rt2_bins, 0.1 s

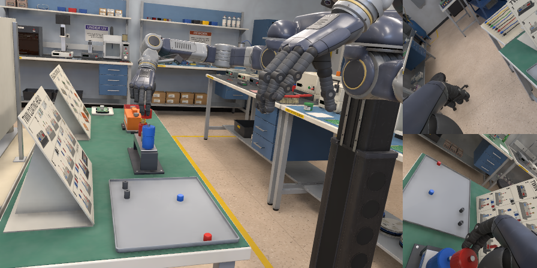R 487 -328 1061, 0 1 -100, 33 94 1, 29, tips 15 24 124, 24 68 125, 7 68 125, -10 43 56, -22 42 51. L 361 380 1226, 0 0 -100, -100 0 0, 96, tips 15 12 123, 21 -106 124, 4 -106 125, -13 -107 122, -28 -104 102. Base. Camera 664 867 1314, -29 -92 -26, -96 28 8

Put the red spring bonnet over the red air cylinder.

0 127 115 128 129 128 142 219 128 128 128 128 128 128 128 128 128 128 128 128 128 128 128 128 128 128 128 128 128 0 128 128 128 128 128 128 128 128 128 128 128 128 128 128 128 128 128 128
